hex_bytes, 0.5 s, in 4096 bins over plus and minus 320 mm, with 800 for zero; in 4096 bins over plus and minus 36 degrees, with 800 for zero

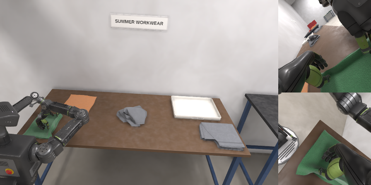R -679 1097 1214, 25 97 -2, -96 26 10, 27, tips 15 26 125, 21 67 126, 4 67 126, -13 67 122, -28 69 109. L -663 1098 1384, 26 96 -3, -96 27 10, 25, tips 15 -26 124, 21 -67 125, 4 -67 125, -12 -67 121, -27 -68 110. Base. Camera 1154, 2 52 85, 100 -5 0

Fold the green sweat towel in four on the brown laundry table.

7FF7DE7FC80080080092A8027DB7FF8008208028008228018008228007FF8298007FD7DA7F580080080090C7FF8218008007D38008007D68008007D38007FD7D6800800800800
